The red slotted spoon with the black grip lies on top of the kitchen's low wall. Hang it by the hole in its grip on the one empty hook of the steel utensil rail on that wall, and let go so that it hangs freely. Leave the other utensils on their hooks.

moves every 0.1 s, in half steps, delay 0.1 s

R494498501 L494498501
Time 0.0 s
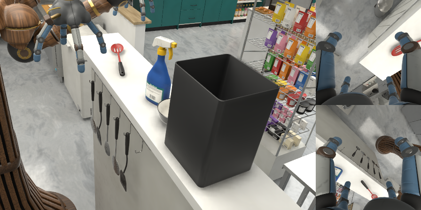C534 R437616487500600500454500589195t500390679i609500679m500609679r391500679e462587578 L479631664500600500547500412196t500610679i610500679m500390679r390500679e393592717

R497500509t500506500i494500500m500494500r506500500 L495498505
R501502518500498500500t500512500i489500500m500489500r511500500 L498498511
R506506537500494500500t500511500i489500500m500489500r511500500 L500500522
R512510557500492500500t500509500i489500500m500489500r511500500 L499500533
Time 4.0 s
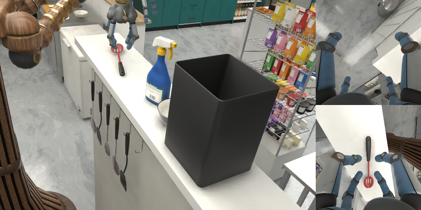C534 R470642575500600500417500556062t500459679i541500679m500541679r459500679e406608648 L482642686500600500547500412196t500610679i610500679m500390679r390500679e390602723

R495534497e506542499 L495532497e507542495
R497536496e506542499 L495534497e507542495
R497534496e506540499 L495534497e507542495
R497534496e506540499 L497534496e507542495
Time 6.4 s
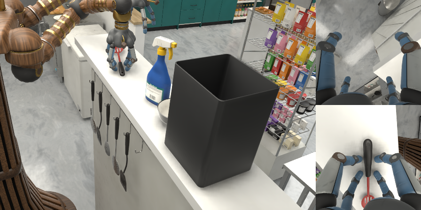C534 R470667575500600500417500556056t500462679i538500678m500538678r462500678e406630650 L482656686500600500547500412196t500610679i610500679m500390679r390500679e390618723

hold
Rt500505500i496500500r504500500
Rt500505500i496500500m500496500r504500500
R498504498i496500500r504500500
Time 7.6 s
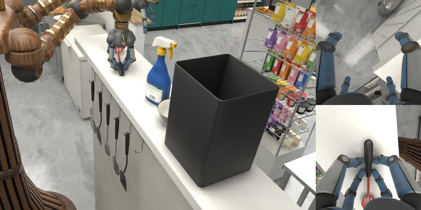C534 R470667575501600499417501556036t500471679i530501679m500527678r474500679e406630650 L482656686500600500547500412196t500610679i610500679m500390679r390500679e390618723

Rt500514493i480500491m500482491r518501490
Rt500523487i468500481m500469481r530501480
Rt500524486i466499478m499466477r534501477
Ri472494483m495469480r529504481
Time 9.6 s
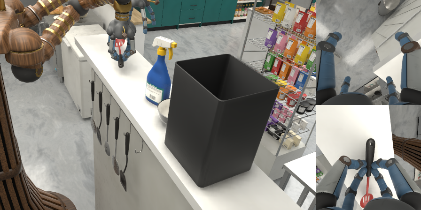C534 R470658575500600499417501556018t500480674i519507674m506518674r486495673e406625648 L482656686500600500547500412196t500610679i610500679m500390679r390500679e390618723

R495498497t501519489m483473481r521521485
R493496495t501518489m482473480
Rt501518488m482472479r521521484
Rt501518489
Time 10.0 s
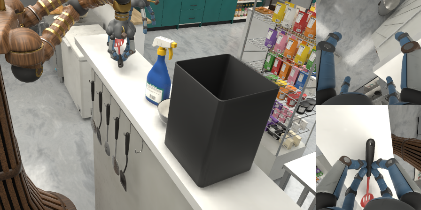C534 R470657575500600499417501556018t500481674i519507675m506518675r486496673e406625648 L482656686500600500547500412196t500610679i610500679m500390679r390500679e390618723

Rt502518488m481472478
Rt502517489r521521485
R495498497502502500500t502517489m480471478
R490494491502510500500t502517489
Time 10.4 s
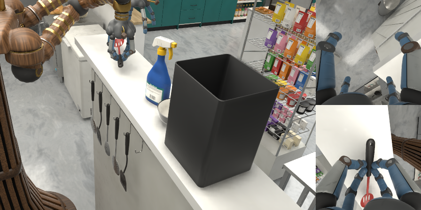C534 R470657575500600499417500556018t500481674i519507675m505518675r486496673e406625648 L482656686500600500547500411196t500610679i610500679m500390679r390500679e390618723

R481488481502518500500t502517489m479471478
R464482467500530500500t502517489m479471477e505494495
R452480453498538498500t502517489r520521485e493480493
R441480441495544497500t502517489m478471477e501488494
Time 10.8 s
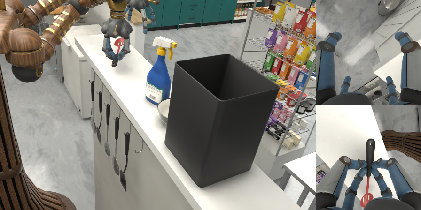C534 R464655570501600500429501570018t500481674i519507675m505518675r486496673e406624647 L482656686500600500547500412196t500610679i610500679m500390679r390500679e390618723

R434484430495548495500t502517489r520521486
R432488422495550495500t502517489
R436492417495552495500t502517489e564528485
R439498413495552493500t502517489e577528477
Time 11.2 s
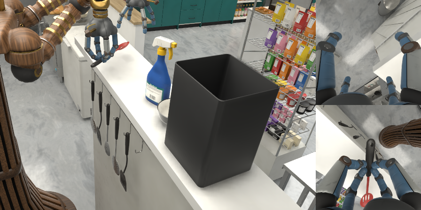C534 R450651555505600496460506591018t500481674i519507675m505519675r486496673e409622646 L482656686500600500547500412196t500610679i610500679m500390679r390500679e390618723

R442502410495554493500t502517489
R444506406496556490500t502517489
R445510404498556488500t502517489
R451514401500556488500t502517490
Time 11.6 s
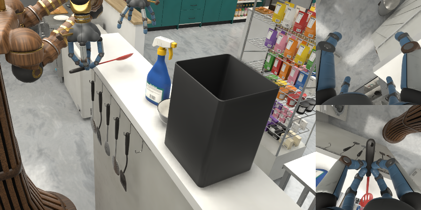C534 R438652535510599490501510600018t500481674i519507675m505519675r486496673e425623638 L483656686500600500547500412196t500610679i610500679m500390679r390500679e390619723

R457520400502556488500t502517490
R465526400502558486500t502517489
R471532399504560485500t502517489
R479538400507560483500t502517489
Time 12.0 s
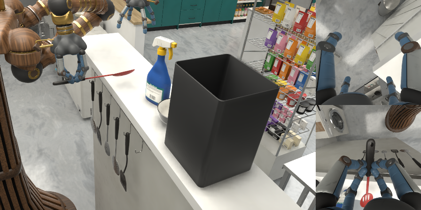C534 R430658513516598487545504589018t500481674i519507675m505518675r486496673e442618620 L482656686500600500547500411196t500610679i610500679m500390679r390500679e390618723

R486542401509560480500t502517489
R492546404509560480500t502517489
R499550409511560480500t502517489
R506552414515558479500t502517489
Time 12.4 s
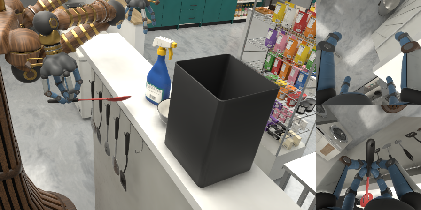C534 R429668492524596487579489560018t500481674i519507675m505519675r486496673e456613595 L482656686500600500547500411196t500610679i610500679m500390679r390500679e390618723

R513554419517558479500t503517489
R520556424517558479500t503517489i476475481e546540409
R527558431519558479500t503517489e547554415
R534560436521556478500t503517489e535546427
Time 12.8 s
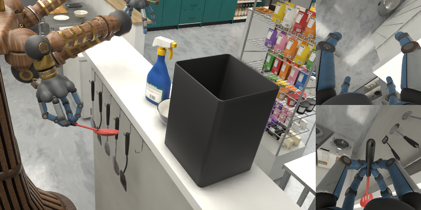C534 R433681474532594488594470517018t500481674i519507675m505519675r486496673e466616570 L482656686500600500547500411196t500610679i610500679m500390679r390500679e390619723

R537560443523554478500t503517489
R538558451525554478500t503517489
R539554457525554480500t503517489
R541552465527554479500t503517489
